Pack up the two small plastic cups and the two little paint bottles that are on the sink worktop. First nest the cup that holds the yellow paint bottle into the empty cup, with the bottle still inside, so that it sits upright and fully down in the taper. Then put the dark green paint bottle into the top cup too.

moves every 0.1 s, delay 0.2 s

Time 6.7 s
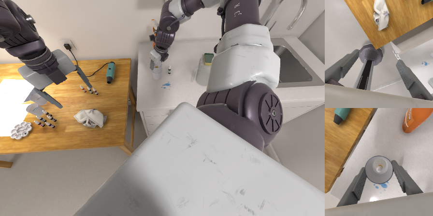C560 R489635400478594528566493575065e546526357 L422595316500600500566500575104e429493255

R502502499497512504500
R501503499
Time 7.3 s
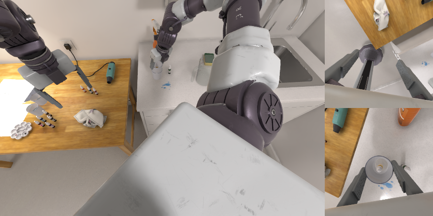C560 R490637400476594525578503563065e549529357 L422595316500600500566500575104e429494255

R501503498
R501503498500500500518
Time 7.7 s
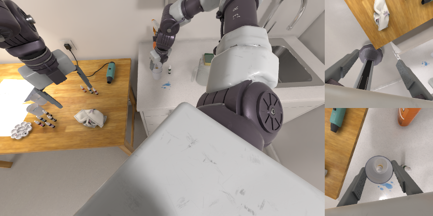C560 R490637401478594527578500563065e547529358 L422595316500600500566500575104e429494255

R500500499
hold
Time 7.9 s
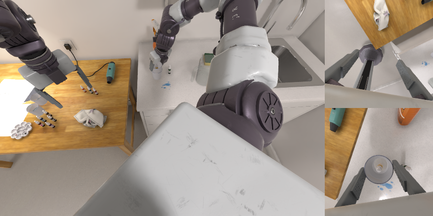C560 R490638400478594527578500563070e546529358 L422595316500600500566500575104e429494255

hold
hold
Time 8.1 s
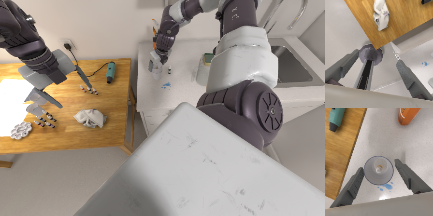C560 R490639400478594527578500563083e546529357 L422595316500600500566500575104e429494254

hold
hold
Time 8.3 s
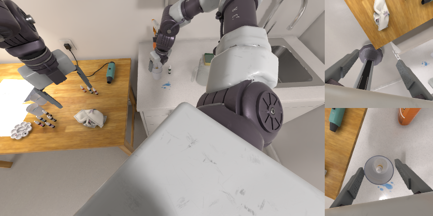C560 R490638400478594527578500563083e547529357 L422595316500600500566500575104e429493255

R500493499
R500484499500500500496
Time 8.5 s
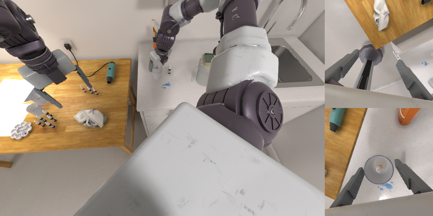C560 R490638400478594527578500563083e546529358 L422595316500600500566500575104e429493255

R501473498
R504468499500500500483
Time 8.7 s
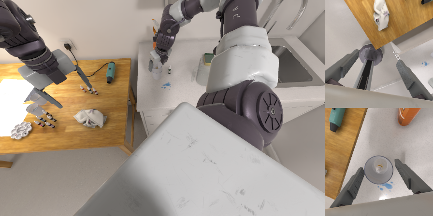C560 R490637400478594527578500563083e547529357 L422595316500600500566500575104e429494254

R512472502
R521482505500500500468
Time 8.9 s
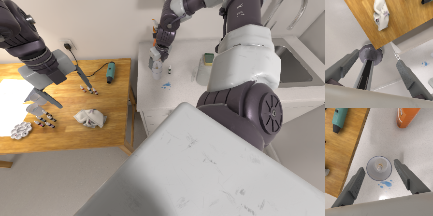C560 R490634400478594527578500563079e548526356 L422595316500600500566500575104e429493254

R531495510
R538505513500500499472
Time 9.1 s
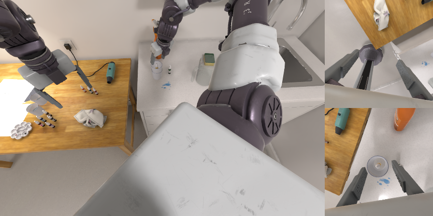C560 R493627401478594527578500563062e552524355 L422595316500600500566500575104e429493255

R536515511
R527520508
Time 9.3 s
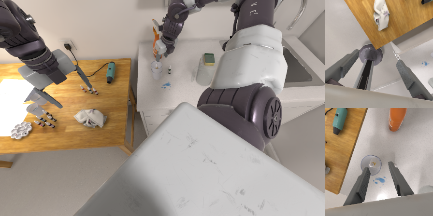C560 R499626404478594526578500563044e557525354 L422595316500600500566500575104e429494255

R516520503
R507516500
